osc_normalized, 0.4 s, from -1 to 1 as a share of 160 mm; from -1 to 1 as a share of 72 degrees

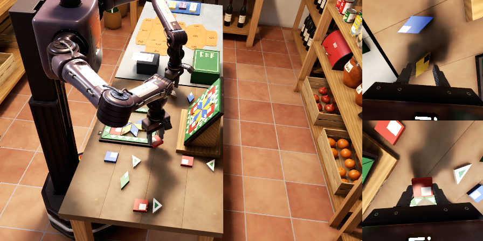R 386 -200 62, 0 0 -100, -78 -63 0, 48. L 452 187 44, 0 0 -100, -52 -85 0, 50. Base. Camera 421 -1185 1073, 5 74 -67, 100 0 7

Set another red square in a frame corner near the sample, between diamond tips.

[-0.297, 0.354, -0.030, -0.001, 0.000, -0.486, 0.24, 0.000, 0.000, 0.000, 0.000, 0.000, 0.000, 0.09, 0.000, 0.000, 0.000]
